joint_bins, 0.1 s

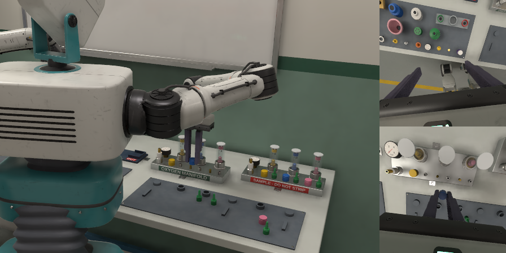R joints 101 51 -113 97 -84 75 -119, 480 -282 846, -1 0 -100, -30 -95 0, 22. L joints 104 40 -83 117 -73 99 -101, 366 142 1008, 0 0 -100, 0 -100 0, 128. Torso joints 323. Base. Camera -821 -373 1435, 94 8 -34, 9 -100 3

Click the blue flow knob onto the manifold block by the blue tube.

124 120 130 115 130 127 123 0 128 128 128 128 128 128 128 255 128 128 128 128
